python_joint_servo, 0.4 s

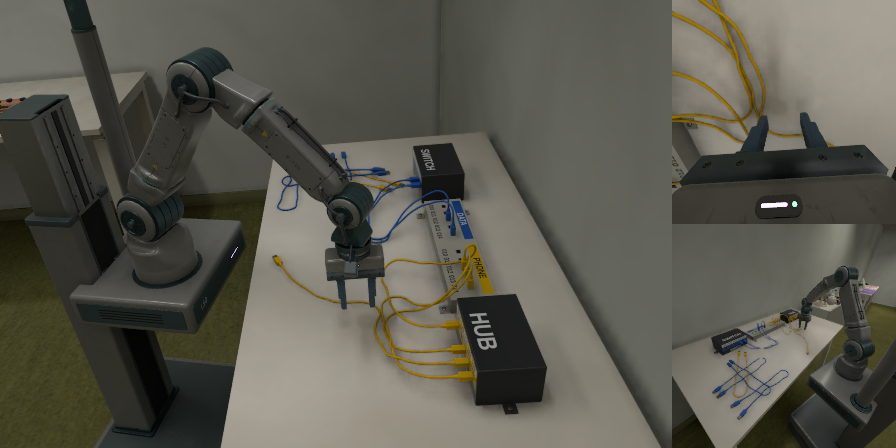R joints 13 29 0 105 -1 46 -115, 544 -112 52, 0 -1 -100, -98 -22 0, 46. Torso joints 408. Base. Camera 747 -990 816, -22 81 -54, 98 21 -8
arm.servo_j([0.224, 0.509, 0.001, 1.831, -0.013, 0.800, -2.009])
arm.gripper.move(0.046)
torso.move(0.408)
base.move(0.000, 0.000, 0.000)

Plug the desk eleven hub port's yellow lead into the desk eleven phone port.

arm.servo_j([0.225, 0.484, 0.003, 1.820, -0.014, 0.838, -2.007])
